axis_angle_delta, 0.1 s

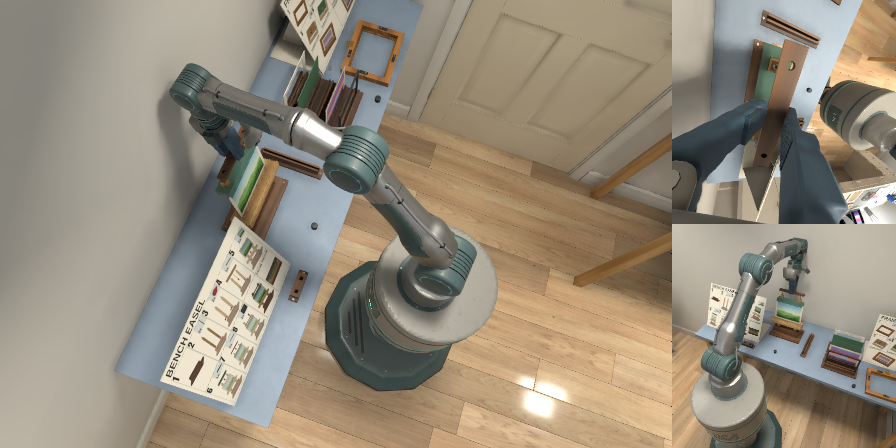R 537 -296 322, -28 12 -95, -88 36 31, 22. Base. Camera 427 320 1525, -10 -33 -94, -99 5 9

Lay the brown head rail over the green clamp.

position: 0.6 0.0 -0.2; rotation: 0.43 0.90 0.00 0.6; gripper: 1.3
